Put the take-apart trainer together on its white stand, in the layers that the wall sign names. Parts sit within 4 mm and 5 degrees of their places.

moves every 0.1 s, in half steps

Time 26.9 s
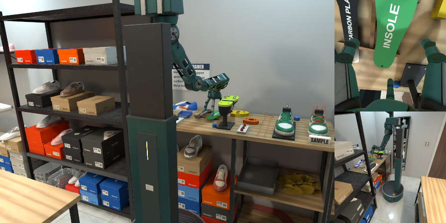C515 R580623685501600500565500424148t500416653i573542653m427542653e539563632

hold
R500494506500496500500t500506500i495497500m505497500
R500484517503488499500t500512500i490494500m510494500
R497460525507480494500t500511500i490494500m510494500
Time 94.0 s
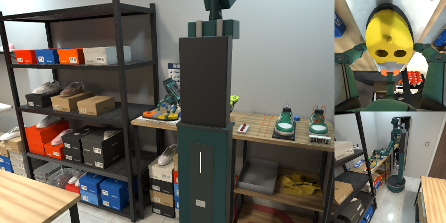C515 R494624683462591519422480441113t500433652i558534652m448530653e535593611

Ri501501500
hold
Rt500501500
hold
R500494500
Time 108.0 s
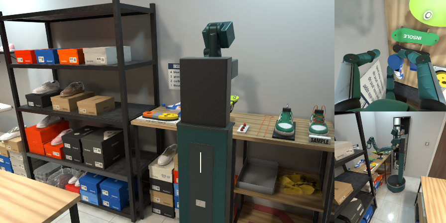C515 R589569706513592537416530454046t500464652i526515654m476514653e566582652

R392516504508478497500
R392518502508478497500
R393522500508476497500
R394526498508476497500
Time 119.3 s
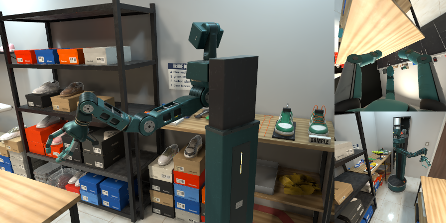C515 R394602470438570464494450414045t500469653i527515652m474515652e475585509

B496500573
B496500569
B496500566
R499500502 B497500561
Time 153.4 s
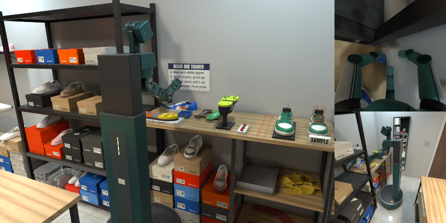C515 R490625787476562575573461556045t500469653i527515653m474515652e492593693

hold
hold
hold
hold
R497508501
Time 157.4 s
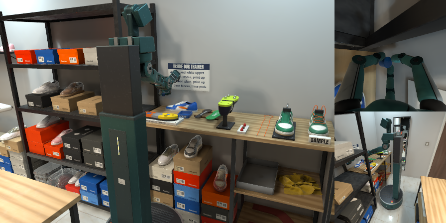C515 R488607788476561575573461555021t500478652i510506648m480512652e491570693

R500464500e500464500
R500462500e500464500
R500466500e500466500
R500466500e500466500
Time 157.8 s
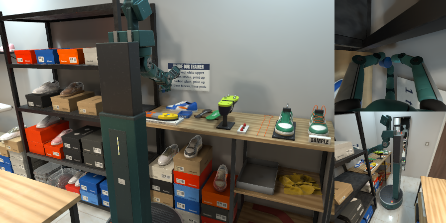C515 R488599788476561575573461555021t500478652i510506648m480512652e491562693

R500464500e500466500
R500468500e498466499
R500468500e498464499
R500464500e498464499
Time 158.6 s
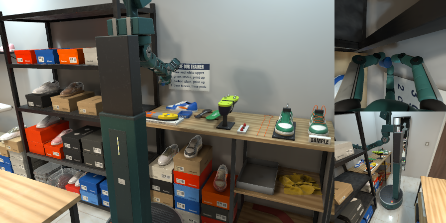C515 R488584788476561575573461555021t500478652i510506648m480512652e491547693

R500464500e498466499
R500464500e500466500
R500466500e500466500
R500468500e498466499
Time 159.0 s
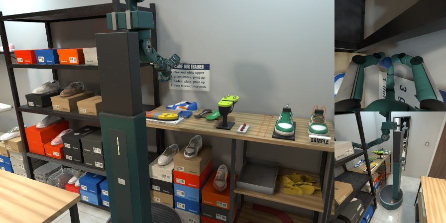C515 R488577788476561575573461555021t500478652i510506648m480512652e491540693

R500470500e499466497
R500478500e499466497
R501488498e499478497
hold
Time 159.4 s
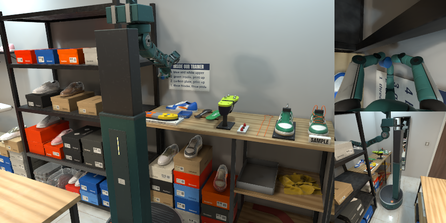C515 R488572788476561575573461555021t500478652i510506648m480512652e491533693

hold
R499498502
hold
hold
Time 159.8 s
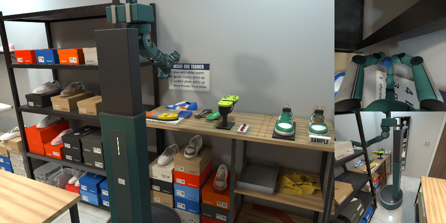C515 R488572788476561575573461555021t500478652i510506648m480512652e491533693

R503502493499504502500
R506508479497510503500
R508520458493522506500
R508528439492530510500
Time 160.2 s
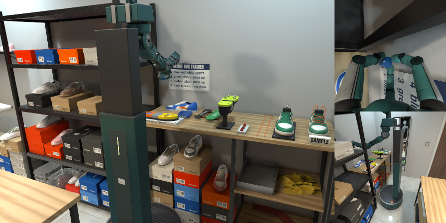C515 R489574784481563576579464550021t500478652i510506648m480512652e490542688

R511534421493538512500
R513538409494548515500
R513538400492552514500
R511534399492550516500
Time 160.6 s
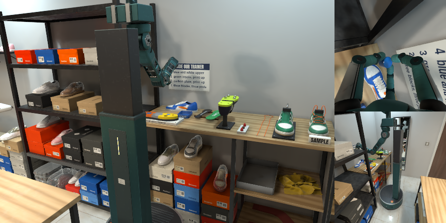C515 R492583764500566575594475522021t500478652i510506648m480512652e484565669

R511534399494550517500
R513536400496550516500
R511534399497550514500
R511532399497552514500
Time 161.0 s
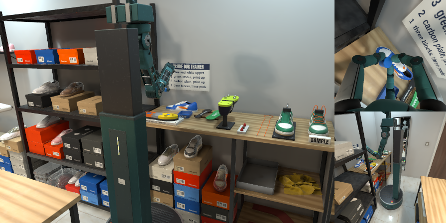C515 R495590742519570568598487486021t500478652i510506648m480512652e476579648

R509532398496554511500
R506532400495554507500
R500534404490556503500
R498536405485560501500
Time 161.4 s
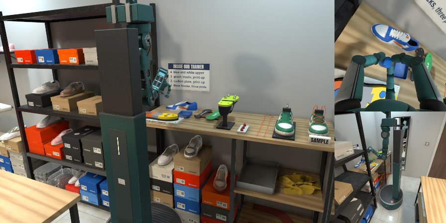C515 R497598719541575553585491448021t500478652i510506648m480512652e465584627

R498534411484560496500
R498530416484560492500
R498530420485560490500
R500530423483562487500
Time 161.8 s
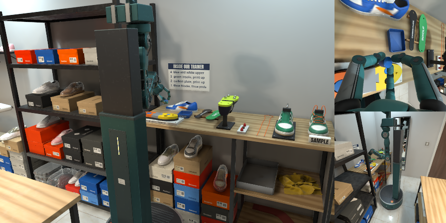C515 R497605700561577520553480418021t500478652i510506648m480512652e461584614

R498530426482560485500
R497532430483560483500
R494532438484556481500
R491530445486552482500
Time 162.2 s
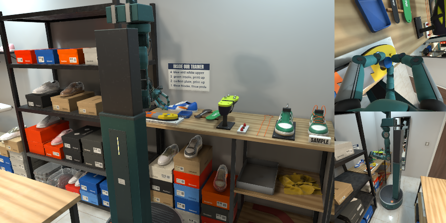C515 R496612683571568482511465407021t500478652i510506648m480512652e463584614

R492528460491538484500
R494524476495522490500
R498516489500510496500
R500506496500504500500
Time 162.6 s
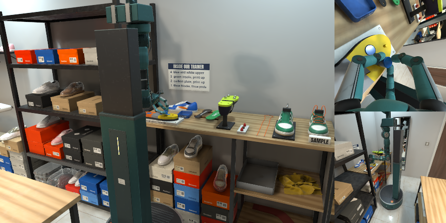C515 R495616677571561466489461408021t500478652i510506648m480512652e463584616

hold
hold
R501504503
R499508502499500502500
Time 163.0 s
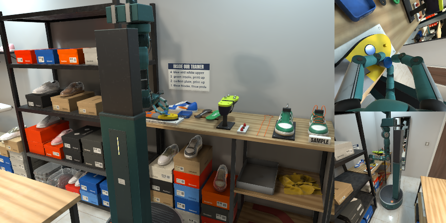C515 R495617677571562465489461409021t500478652i510506648m480512652e463584616

R499508502500500504500
R499506502
R500506500
R500506500
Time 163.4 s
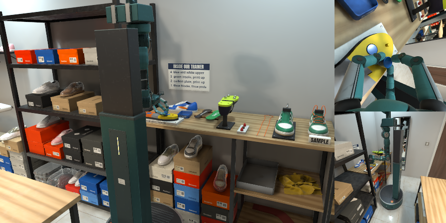C515 R495619677569563465489461409021t500478652i510506648m480512652e463584616

R500508500
R500508500
R500508500
R500506500
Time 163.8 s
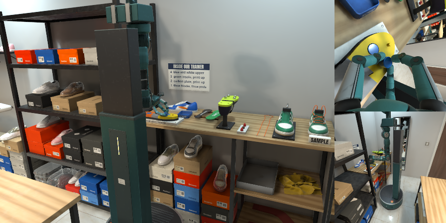C515 R495620677569563465489461409021t500478652i510506648m480512652e463584616

R500504500
hold
hold
hold
Rt500504499m506497498
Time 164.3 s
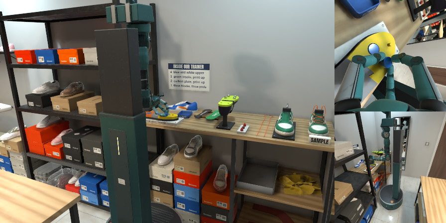C515 R495621677569563465489461409021t500478652i510506648m480512652e463584616

Rt500501500m501500500
Rt500499500i501501500m499500500
Rt500499499i502501500m499501499
Rt500498499i503502500m498501499
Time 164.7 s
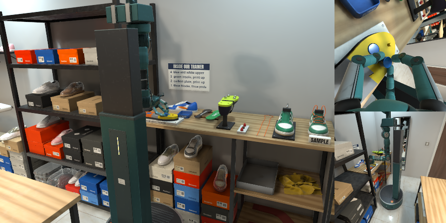C515 R495621677569563465490461409025t500476652i511506648m478513652e463584616

Rt500497500m498501500
Rt500496500i509505502m496502500
Ri510506503m498501500
Rt500497500i509505503m499501500
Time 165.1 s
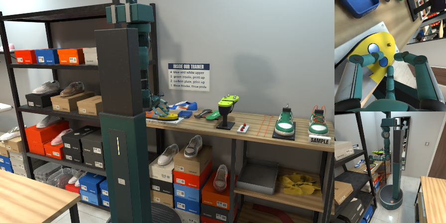C515 R495621677569563465489461409034t500473652i518511650m475514652e463584616

Rt500497501i506503503
R500494500t500497501
R500484500i502501501
R500482500
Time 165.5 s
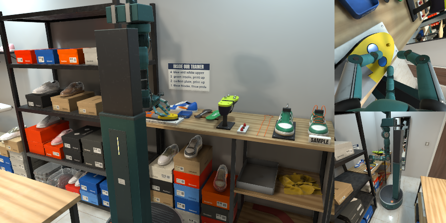C515 R495619677569563465490461409041t500470652i524514652m475514652e463584616

R500490500t500501500
hold
hold
R507490503503498503500t500497500i503502500m497502501
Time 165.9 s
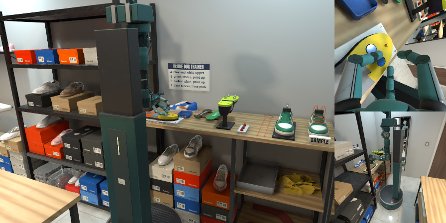C515 R495618677569563465490461409040t500471652i524514652m475514652e463584616

R516478508508496507500t500491500i508505500m492504501
R537472516520490514500t500487500i512507500m489506500
R556472526535484522500m491505500
R569472533543480523500
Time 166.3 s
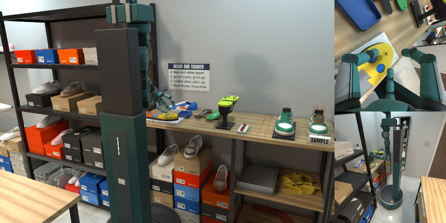C515 R502613681564574480500474403064t500459653i535520653m466520652e462584612

R572476536546478520500
R572484536547482518500
R573494539543486516500
R581502541539490515500
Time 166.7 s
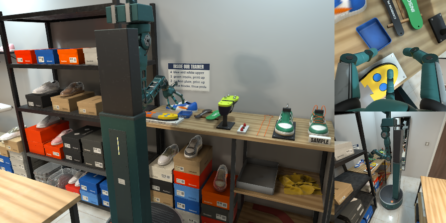C515 R518610690552584515514509401068t500458652i537521653m464521653e457584611

R589506542535496514500
R591512543527500514500
R590520545513500518500
R588526549497502525500
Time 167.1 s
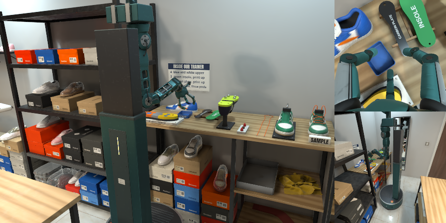C515 R537612700542585532513529405068t500458652i537521653m464521653e466584623

R586526550484506530500
R583524547472510534500
R581524541465512536500
R565520531466512534500
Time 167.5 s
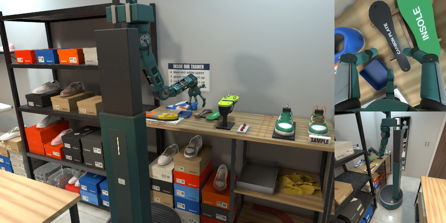C515 R555619709521597513501513401068t500458652i537521653m464521653e492575644

R547516522472510528500
R525516512482506519500
R509516504490502509500
R502510501497502503500
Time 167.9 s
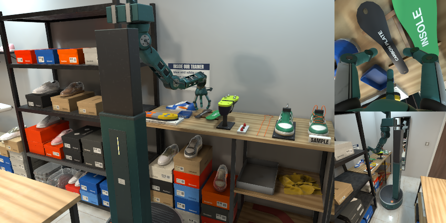C515 R562622712505600497495497400068t500458652i537521653m464521653e506564655

hold
hold
hold
R500510500
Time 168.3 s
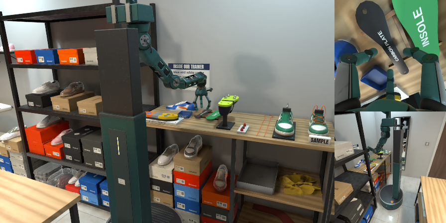C515 R562623712505600497495497400068t500458652i537521653m464521653e506563655

R500522500500498500500
R500534500
R502538501
R500530500
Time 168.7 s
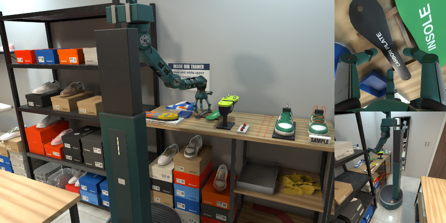C515 R562630712505600497496497400068t500458652i537521653m464521653e507563656

R500520500
R500510500
hold
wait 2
Rt500503500i498499500m503499500
